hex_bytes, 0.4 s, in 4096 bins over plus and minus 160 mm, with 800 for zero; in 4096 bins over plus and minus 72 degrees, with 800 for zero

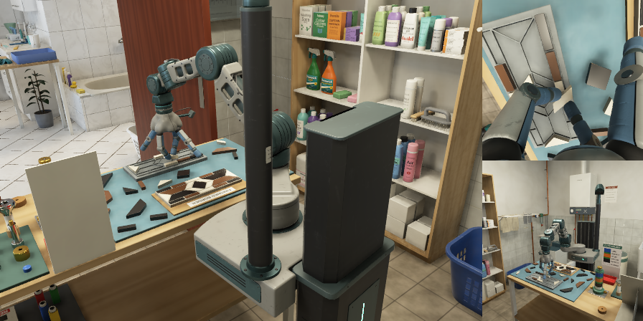R -278 589 1357, 3 100 -2, -39 -1 -92, 13, tips 0 -16 157, 117 0 145, 0 16 157, -119 0 143. Base. Camera 1510, -1 42 91, 100 3 0

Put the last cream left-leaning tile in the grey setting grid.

6558728A5807808734F218008008008248007DE800800800800800800800800800
